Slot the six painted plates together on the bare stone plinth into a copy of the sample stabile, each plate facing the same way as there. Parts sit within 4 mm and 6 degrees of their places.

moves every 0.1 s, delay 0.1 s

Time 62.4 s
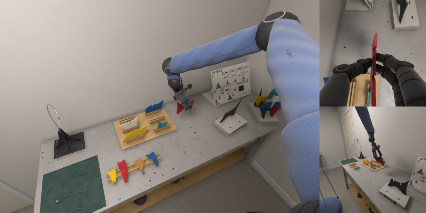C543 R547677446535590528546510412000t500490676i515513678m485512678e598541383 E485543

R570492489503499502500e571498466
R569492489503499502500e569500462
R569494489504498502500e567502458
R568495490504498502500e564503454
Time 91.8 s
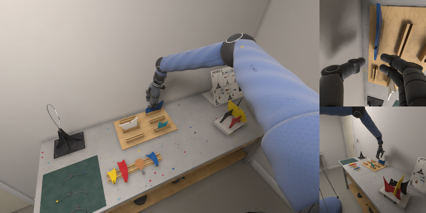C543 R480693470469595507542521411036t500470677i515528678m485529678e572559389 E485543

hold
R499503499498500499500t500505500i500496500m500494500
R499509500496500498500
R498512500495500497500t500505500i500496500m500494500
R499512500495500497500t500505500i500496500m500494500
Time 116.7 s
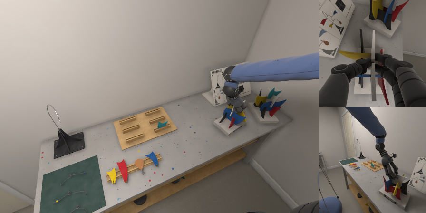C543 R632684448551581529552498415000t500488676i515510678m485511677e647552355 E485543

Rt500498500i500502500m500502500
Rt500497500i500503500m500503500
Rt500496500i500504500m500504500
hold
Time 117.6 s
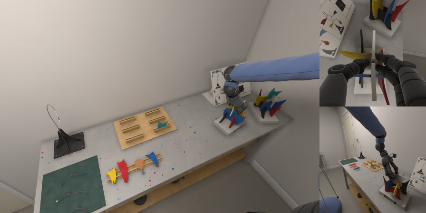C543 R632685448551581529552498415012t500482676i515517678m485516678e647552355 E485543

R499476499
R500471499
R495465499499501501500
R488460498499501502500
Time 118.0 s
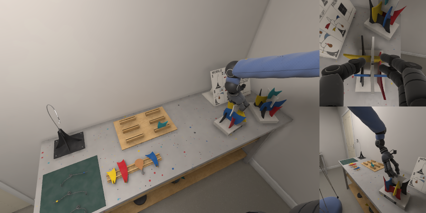C543 R632676448551581529552498415035t500471676i515528678m485528678e650549353 E485543

R474459497498501503500
R456465494497501505500
R440475493497502506500e478488519
R433490493497502507500e468483526
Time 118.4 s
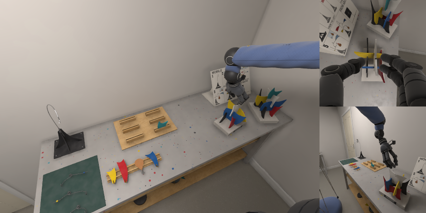C543 R622661447546584527552499415036t500470676i515529678m485528678e649543353 E485543

R431501493496502508500e464485528
R431507492495502508500
R432509492495502509500
R433511491495502510500
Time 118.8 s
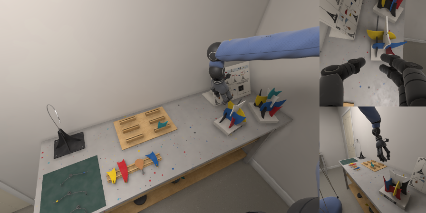C543 R594660444538590522550500413036t500470676i515529678m485528678e637537363 E485543

R432512491496502510500e471510520
R431512492496501510500e469509520
R430512492495501510500e469511519
R430511491495502510500e469514518
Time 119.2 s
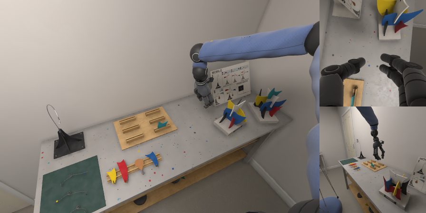C543 R566665440527595516547501412036t500470676i515529678m485528678e624540371 E485543

R431512491495502510500e471515516
R433512492496502510500e470514515
R434515492496501509500e468517515
R434518492496501509500e467520514
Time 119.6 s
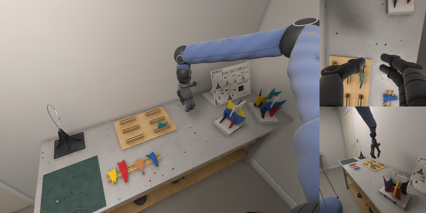C543 R538671437514599508545501411036t500470676i515529678m485528678e611545378 E485543

R437522492496501508500e466523514
R445528493497501507500e468527512
R456530495498501506500e474527508
R473535494499501504500e483527504
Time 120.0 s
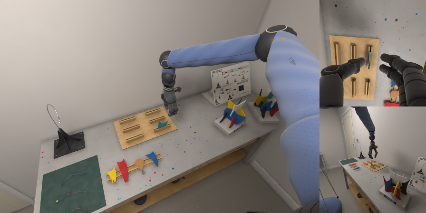C543 R512680434504600503543501410036t500470676i515529678m485528678e596553384 E485543

R486527497500501503500
R494519498500500502500
R498510498
R499503498500500501500
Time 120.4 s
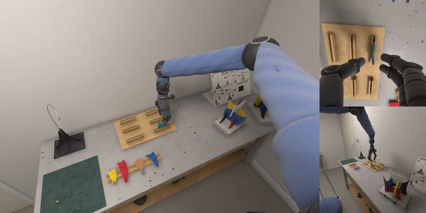C543 R504693433500600501543500410036t500470676i515529678m485528678e591561385 E485543

hold
hold
R499510499t500504500i500496500m500496500
R500522498499500499500i500495500
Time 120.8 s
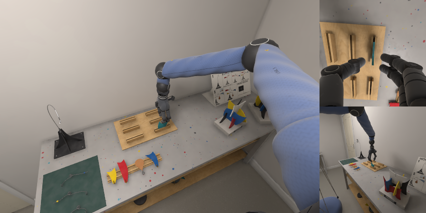C543 R504694433499600500543501410036t500470676i515529678m485528678e591562385 E485543

R500531497t500504500m500496500
R499532498t500504500i500495500m500496500
R499526498t500504500i500495500m500496500
R500515498t500504500i500495500m500496500
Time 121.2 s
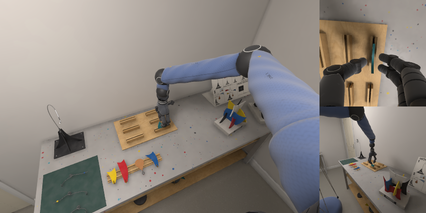C543 R504706433500600499543499410027t500475676i515524678m485524678e587569386 E485543

R500505498t500504500i500495500m500496500
Rt500504500i500495500m500496500
Rt500504500i500495500m500496500
Rt500504500i500495500m500496500
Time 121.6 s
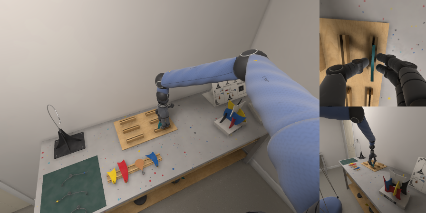C543 R504710433500600499543499410016t500480676i515518678m485519678e586572385 E485543

Rt500504500i500495500m500495500
Rt500504500i500495500
Rt500504500i500495500m500495500
Rt500504500i500495500m500495500
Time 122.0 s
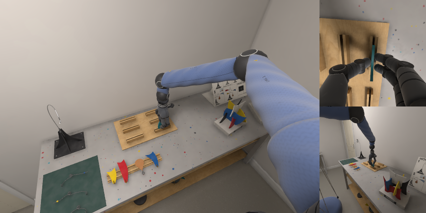C543 R504710433500600499543499410006t500485676i515512678m485514678e587572385 E485543

Rt500499500i500500499m500495500
Rt500501500i500498499m500499500
Rt500510496i500491496m500494497
Rt500519491i500485494m500489494
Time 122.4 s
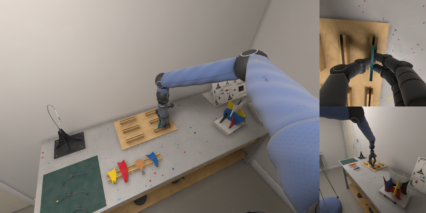C543 R504710433500600499543499410004t500484677i515511678m485511678e587572385 E485543

Rt500524487i500481491m500483491
Rt500523488m500484492
hold
hold
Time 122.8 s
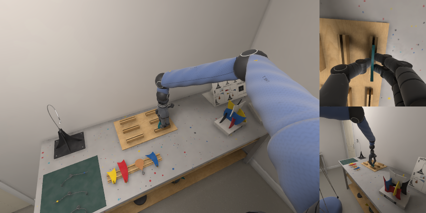C543 R504710433500600499543499410000t500488676i515510678m485510677e587572385 E485543

R499489499
R499479499
R500471499500501500500e504483501
R502469499500502500500
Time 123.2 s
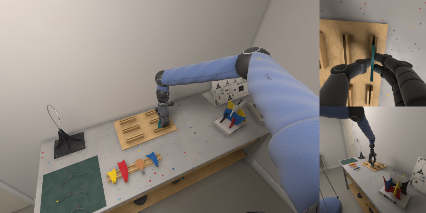C543 R504705432500600499543499409000t500488676i515510678m485510677e588570385 E485543

R511465501500504500500
R524463502500507500500
R542463504499511500500
R554464505499514500500
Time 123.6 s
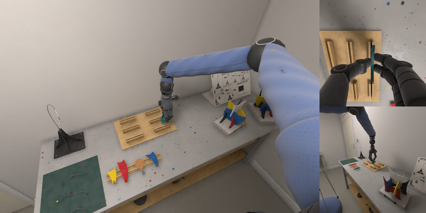C543 R512691433500600500535500406000t500488676i515510678m485510677e595561384 E485543

R560467506499517500500
R562470506499519500500e545487481
R563473506499521500500e544488480
R563474506499521500500e542490478
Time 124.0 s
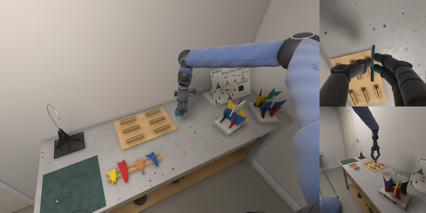C543 R536677437499600499510499401000t500488676i515510678m485510677e615554376 E485543

R563474506499522499500
R562475506499523499500
R563475506499523500500
R564475506499523500500e531493477
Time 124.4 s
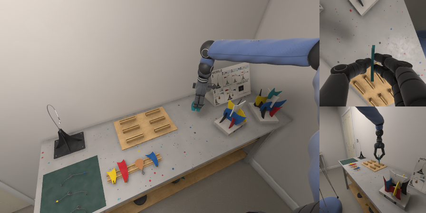C543 R563668440498600499477498403000t500488676i515510678m485510677e633551366 E485543

R564474506499523499500
R562474506499523499500
R562474506499522499500
R563475506499521499500
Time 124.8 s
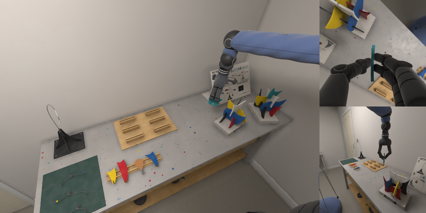C543 R590657443497600498446497416000t500488676i515510678m485510677e647548356 E485543

R564477506499520499500e514494486
R564481505499518499500e512492487
R560491505499515499500e506490493
R555501505500513499500e502488497
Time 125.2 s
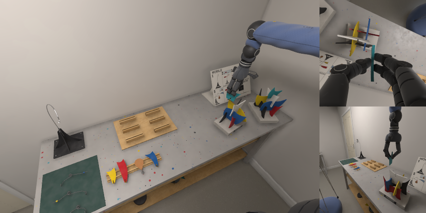C543 R617648446496600497425495434000t500488676i515510678m485510677e654544348 E485543

R539513504500510499500e498496502
R522522501500507499500e496508505
R508521500e495509506
R501514499501501499500
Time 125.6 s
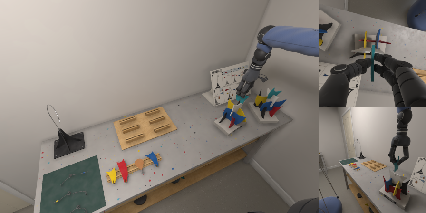C543 R632656448496600496417494445000t500488676i515510678m485510677e655543347 E485543

R499505498
R499500497
hold
hold
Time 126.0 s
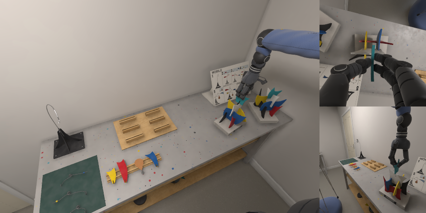C543 R633659448496600497417495445000t500488676i515510678m485510677e656544346 E485543

hold
R498501498500501499500
R498503498499501499500
R498503498
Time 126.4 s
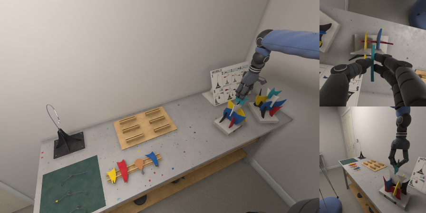C543 R632659448497600497416496446000t500488676i515510678m485510677e656544346 E485543

R498502498
R499502497
R500503498
R500504498
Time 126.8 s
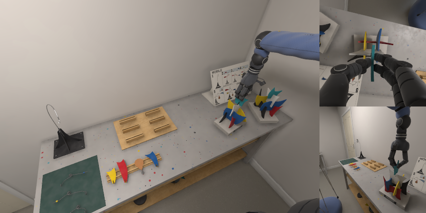C543 R632661448497600496416496446000t500488676i515510678m485510677e655545347 E485543

R499504499
R499503499
R499503498
R499504498
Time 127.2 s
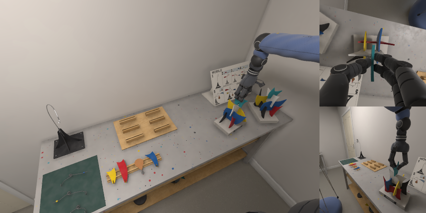C543 R632664448497600496416496446000t500488676i515510678m485510677e654546348 E485543

R499504498
R499504498
R499504498
R499504498
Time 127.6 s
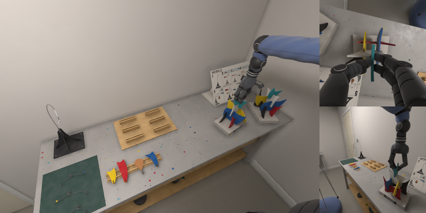C543 R632666448497600496416496446000t500488676i515510678m485510677e654547348 E485543

R499504499
R499504499
R499503498
R499503498
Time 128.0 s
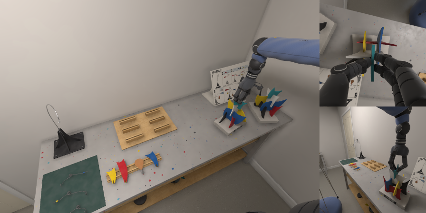C543 R632669448497600496416496446000t500488676i515510678m485510677e654548349 E485543

R500504498
R499504498
R499503498
hold
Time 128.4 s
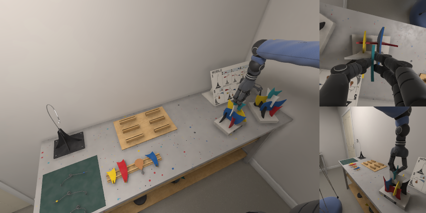C543 R632671448497600496416496446000t500488676i515510678m485510677e654549349 E485543

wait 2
Rt500518491i500485493m500487494
R499497498t500507497i500494498m500495498
Rt500499500i500501500m500501500
Rt500498500i500502500m500502500
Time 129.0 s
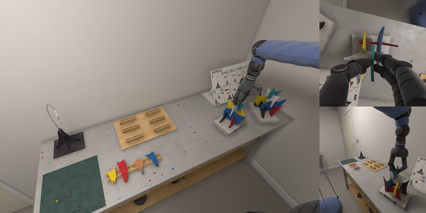C543 R632672448497600496416496446000t500487676i515510678m485511677e654549349 E485543

Rt500497500i500503500m500503500
Rt500497500i500504500m500503500
Rt500497500i500503500
Rt500499500i500504500m500503500
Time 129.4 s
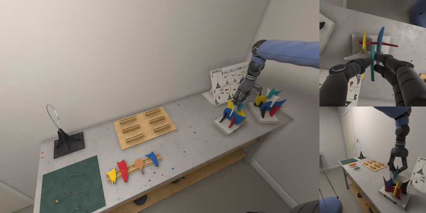C543 R632671448497600497416496446007t500484676i515513678m485514678e654549349 E485543

R499496499t500497500i500505500m500505500
R499488499t500489500i500513500m500513500
R499479499t500480501i500520500m500520501
R499473498t500475500i500524500m500525500
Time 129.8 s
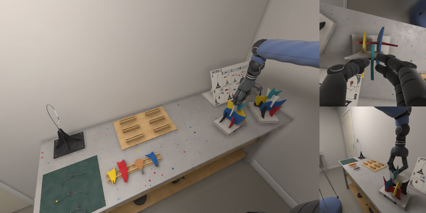C543 R632670448497600497416496446018t500479676i515520678m485519678e654548348 E485543

R499470497500500499500t500473500i500527500m500527500e499488500
R496468490502500498500t500473500i500528500m500528500
R492469482505500497500t500474500i500528500m500528500
R488472469509500496500t500473500i500528500m500528500
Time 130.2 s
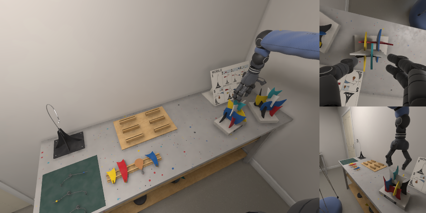C543 R632658446498600498416498446081t500447677i515551679m485551678e657543345 E485543

R485476460513500495500t500473499i500528499m500525499
R482478455515500495500t500477499i500522499m500521499
R480479453517500494500t500489501i500513499m500513500
R479481452518500493500t500497501m500507500
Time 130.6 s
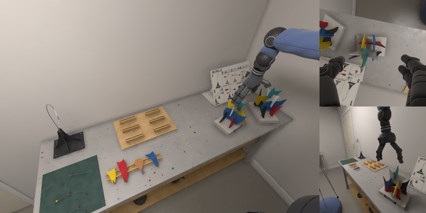C543 R626648432506599516416514447148t500414677i515585678m485583678e672544325 E485543

R479482450517500493500t500497499
R479482451516500493500t500498499
R482484456513500495500
R485487465510500497500
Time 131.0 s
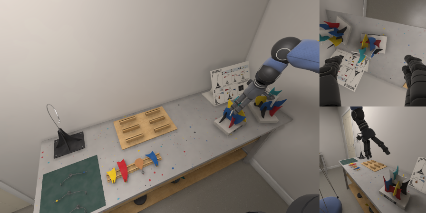C543 R618640413516590541419536454152t500408677i515590678m485590678e683550306 E485543

R490492475505500498500
R493495484502500498500
R495496492501500499500
hold
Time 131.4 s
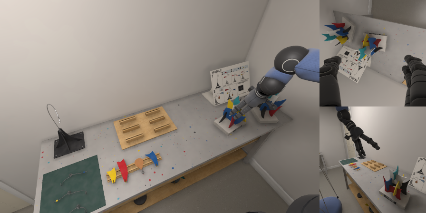C543 R614636402519584550420543458152t500408676i515590678m485590678e685552300 E485543

hold
hold
hold
hold
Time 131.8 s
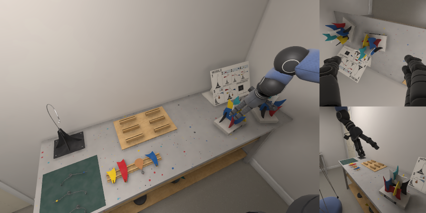C543 R614636402520584551420544458152t500408676i515590678m485590678e686552300 E485543

hold
hold
hold
hold
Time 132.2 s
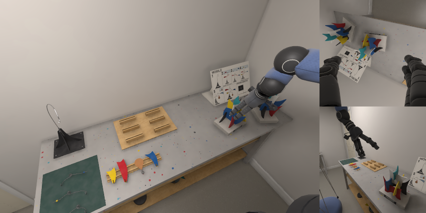C543 R614636402520584550420544458152t500408676i515590678m485590678e686552300 E485543

done
